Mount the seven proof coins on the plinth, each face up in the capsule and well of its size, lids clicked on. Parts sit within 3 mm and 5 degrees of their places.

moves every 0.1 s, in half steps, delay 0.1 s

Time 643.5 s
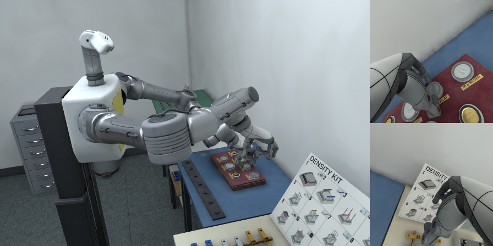C524 R554642480500600500600500496030t514519622i516583623m507547580r489543571e482579407 L561703570502600502402503478017t516472623i518426624m507452571r489455563e489639640

L498502502
L498506502
L498506502
hold
hold
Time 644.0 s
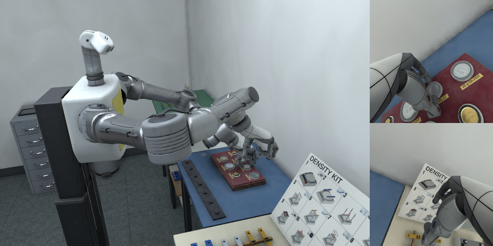C524 R554642480500600500600500496030t514519622i516583623m507547580r489543571e482579407 L561704570502600502402503479017t516473623i518426624m507452572r489455564e489640640

Lt500498499i500503499
L496498501t500500501i500501500
L496492501t500501500i500499500
L497484504
L496474511t500502500i500498500
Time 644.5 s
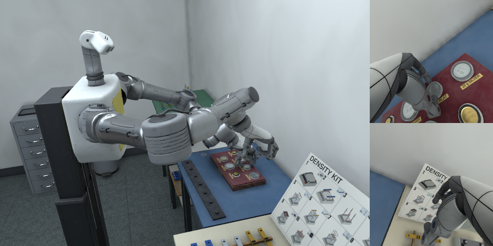C524 R554642480500600500600500496030t514519622i516583623m507547580r489543571e482579407 L561704570502600502402503478018t516473623i518426624m507452572r489455564e489640640

L493466527t500503500i500497500m500501503r500501503
L486466558498496500500m500501505r500501505e482474548
R497498504 L481472588498494500500m500500506r500501505e466470569
L477482606500494500500i499500500m500500505r500501504e454474577
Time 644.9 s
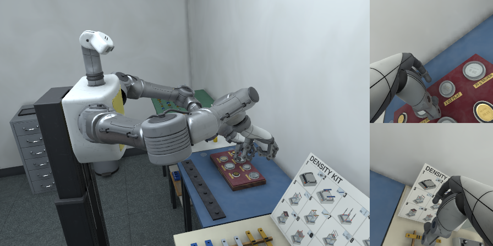C524 R554642480500600500600500496030t514519622i516583623m507547580r489543571e482579407 L559698578503600502403503477021t515476623i518423624m507453575r489456567e487636646

L476490609500496500500e449476573
L477496608500494500500r500500502e446478569
L477502606500494500500m499500501e443480564
L477508606500494500500e442484558
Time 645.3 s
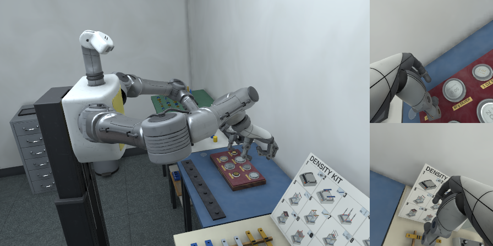C524 R554641480500600500600500496030t514519622i516583623m507547580r489543571e482579407 L555696600503600501404503473022t515476623i517423624m507453579r489456571e476631662

L477514606500494500500e442482554
L479514598e448482545
L481512584500496498500e457484534
L486508560
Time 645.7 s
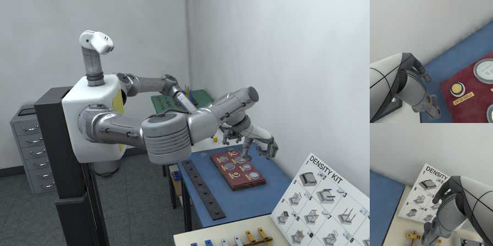C524 R554642480500600500600500496030t514519622i516583623m507547580r489543571e482579407 L551699621503600501405503470022t515476623i517423624m506453580r489456571e464627673

L491506537500498500500
L494504519
L498500512500498500500
hold
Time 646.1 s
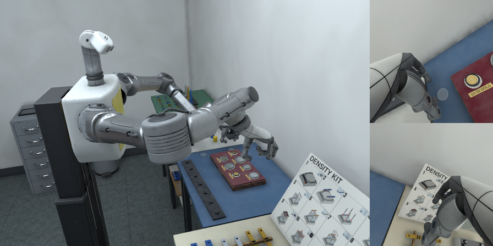C524 R554642480500600500600500496030t514519622i516583623m507547580r489543571e483579407 L549700628503600501405503469022t515476623i517423624m506453580r489456571e459625677

L498498502
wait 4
L498498498
hold
hold
